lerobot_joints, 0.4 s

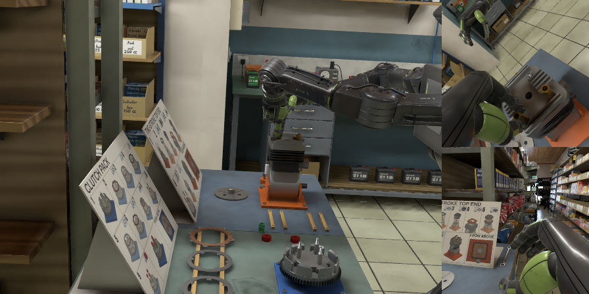R joints 59 84 -72 108 -165 0 -74, 539 -322 215, 48 62 -62, 86 -17 49, 47, tips 15 16 124, 21 78 126, 4 78 126, -13 78 122, -28 80 109. L joints 90 15 -76 52 116 -85 -65, 558 23 222, -1 -1 -100, 22 97 -1, 0, tips 13 -36 124, 18 -55 125, 6 -45 63, -10 -42 56, -21 -41 51. Torso joints 462. Base. Camera 733 1591 611, 0 -96 -27, -100 -1 5
{"right_j1.pos": 58.6, "right_j2.pos": 84.1, "right_j3.pos": -71.9, "right_j4.pos": 107.7, "right_j5.pos": -164.8, "right_j6.pos": 0.1, "right_j7.pos": -73.8, "right_grip.pos": 49, "right_thumb_x.pos": 14.7, "right_thumb_y.pos": 16.1, "right_thumb_z.pos": 124.4, "right_index_x.pos": 20.7, "right_index_y.pos": 77.5, "right_index_z.pos": 125.5, "right_middle_x.pos": 3.8, "right_middle_y.pos": 78.1, "right_middle_z.pos": 125.7, "right_ring_x.pos": -12.7, "right_ring_y.pos": 78.2, "right_ring_z.pos": 122.0, "right_little_x.pos": -27.7, "right_little_y.pos": 79.8, "right_little_z.pos": 109.0, "left_j1.pos": 89.8, "left_j2.pos": 14.6, "left_j3.pos": -75.8, "left_j4.pos": 51.9, "left_j5.pos": 115.5, "left_j6.pos": -85.1, "left_j7.pos": -64.6, "left_grip.pos": 0, "left_thumb_x.pos": 12.6, "left_thumb_y.pos": -35.8, "left_thumb_z.pos": 123.9, "left_index_x.pos": 18.3, "left_index_y.pos": -55.3, "left_index_z.pos": 125.4, "left_middle_x.pos": 6.2, "left_middle_y.pos": -44.6, "left_middle_z.pos": 63.4, "left_ring_x.pos": -9.6, "left_ring_y.pos": -42.0, "left_ring_z.pos": 56.2, "left_little_x.pos": -21.4, "left_little_y.pos": -41.0, "left_little_z.pos": 51.3, "t1.pos": 462.3, "forward.pos": 0.0, "left.pos": 0.0, "turn_left.pos": 0.0}

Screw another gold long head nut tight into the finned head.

{"right_j1.pos": 59.1, "right_j2.pos": 84.1, "right_j3.pos": -72.4, "right_j4.pos": 107.8, "right_j5.pos": -164.8, "right_j6.pos": 0.1, "right_j7.pos": -73.8, "right_grip.pos": 49, "right_thumb_x.pos": 14.8, "right_thumb_y.pos": 16.2, "right_thumb_z.pos": 124.4, "right_index_x.pos": 20.7, "right_index_y.pos": 77.3, "right_index_z.pos": 125.5, "right_middle_x.pos": 3.7, "right_middle_y.pos": 78.0, "right_middle_z.pos": 125.7, "right_ring_x.pos": -12.7, "right_ring_y.pos": 78.3, "right_ring_z.pos": 121.9, "right_little_x.pos": -27.7, "right_little_y.pos": 80.0, "right_little_z.pos": 109.0, "left_j1.pos": 90.4, "left_j2.pos": 14.3, "left_j3.pos": -76.5, "left_j4.pos": 51.3, "left_j5.pos": 115.7, "left_j6.pos": -85.3, "left_j7.pos": -64.9, "left_grip.pos": 8, "left_thumb_x.pos": 13.5, "left_thumb_y.pos": -29.9, "left_thumb_z.pos": 123.2, "left_index_x.pos": 18.6, "left_index_y.pos": -63.0, "left_index_z.pos": 124.9, "left_middle_x.pos": 6.2, "left_middle_y.pos": -44.1, "left_middle_z.pos": 65.9, "left_ring_x.pos": -9.6, "left_ring_y.pos": -40.4, "left_ring_z.pos": 57.5, "left_little_x.pos": -21.5, "left_little_y.pos": -40.2, "left_little_z.pos": 53.6, "t1.pos": 461.8, "forward.pos": 0.1, "left.pos": 0.0, "turn_left.pos": 0.0}
